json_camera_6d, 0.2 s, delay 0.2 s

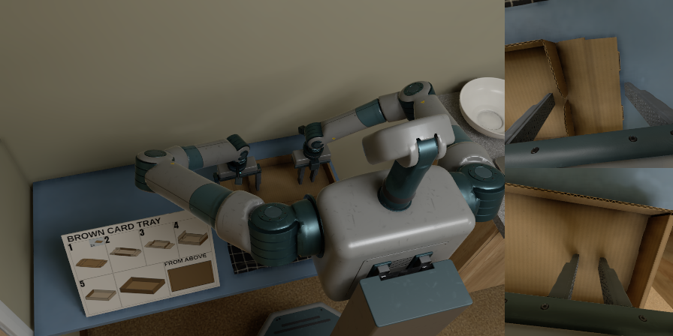R 199 42 1855, -4 57 82, 97 -17 17, 36. L -50 82 1803, 1 56 83, -97 20 -13, 128. Base. Camera 1550, 4 -57 -82
{"right": {"position": [0.199, 0.042, 1.855], "rotation": [-0.238, -0.802, 0.548, 0.971, -0.174, 0.166], "gripper": 0.036}, "left": {"position": [-0.050, 0.082, 1.803], "rotation": [0.241, 0.802, -0.546, -0.970, 0.205, -0.127], "gripper": 0.128}, "base": [0.000, 0.000, 0.000]}

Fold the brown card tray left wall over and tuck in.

{"right": {"position": [0.199, 0.050, 1.865], "rotation": [-0.238, -0.802, 0.549, 0.970, -0.173, 0.168], "gripper": 0.036}, "left": {"position": [-0.050, 0.084, 1.808], "rotation": [0.241, 0.803, -0.546, -0.971, 0.205, -0.128], "gripper": 0.128}, "base": [0.000, 0.000, 0.000]}
